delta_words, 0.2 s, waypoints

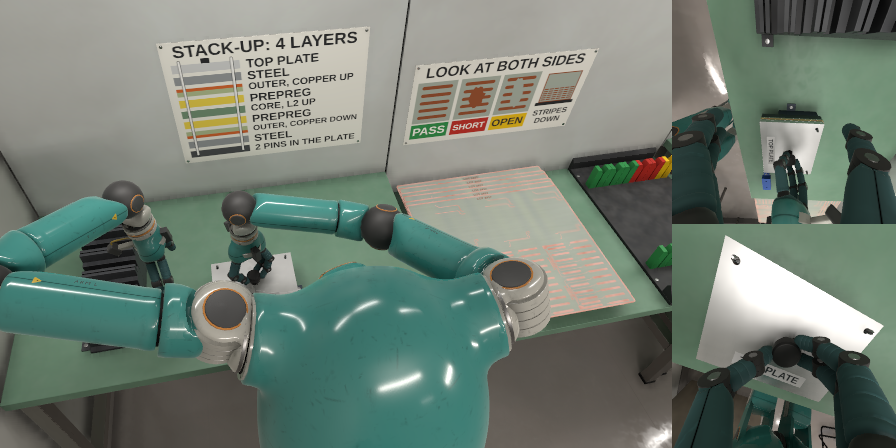R -168 1019 728, 2 100 0, 75 -2 67, 21, tips 0 -18 145, 12 19 146, -12 20 146. L -332 932 672, 16 99 3, -21 0 98, 126, tips 0 75 146, 12 -74 146, -12 -74 147. Base. Camera 1115, 2 75 66, 100 -3 0

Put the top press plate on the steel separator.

R down 2 open 1t500498500i500501500m500501500 L right 0t500501500i500500500m500500500
